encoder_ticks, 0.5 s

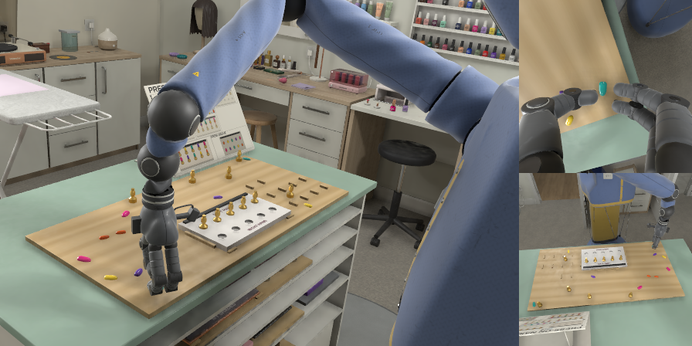R joints 115 2 -118 106 -58 17 48, 634 160 833, 0 0 -100, -82 57 0, 22, tips 0 -23 158, 15 21 160, -15 21 160. Torso joints 570. Base. Camera 88 861 1443, 40 -83 -37, -88 -47 9
3355,2070,707,3258,1393,2239,2596,22,0,-23,158,15,21,160,-15,21,160,570,0,0,2048

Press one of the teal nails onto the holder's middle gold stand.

3351,2073,704,3258,1394,2235,2592,20,0,-21,158,15,21,160,-15,21,159,570,0,0,2048
